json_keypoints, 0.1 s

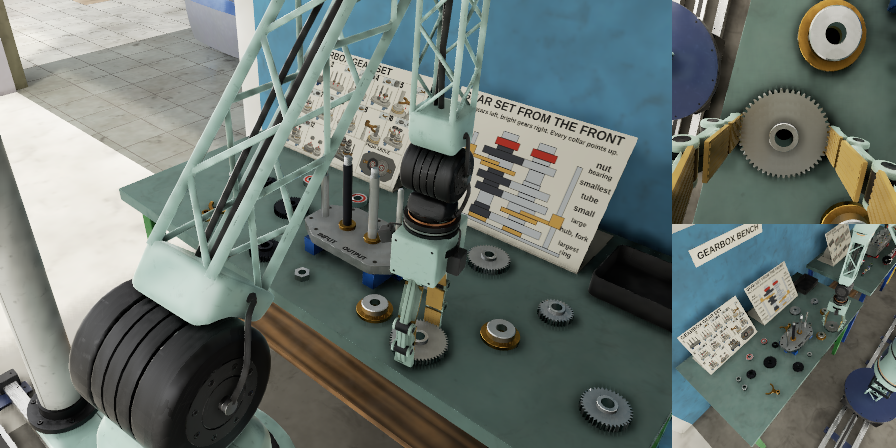R 528 50 24, 0 0 -100, 98 18 0, 100. Camera -160 -394 798, 61 57 -55, 69 -73 0
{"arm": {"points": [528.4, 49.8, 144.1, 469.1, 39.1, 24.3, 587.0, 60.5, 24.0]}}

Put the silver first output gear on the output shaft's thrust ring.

{"arm": {"points": [528.9, 50.5, 153.1, 474.8, 40.6, 33.2, 582.8, 60.2, 33.1]}}
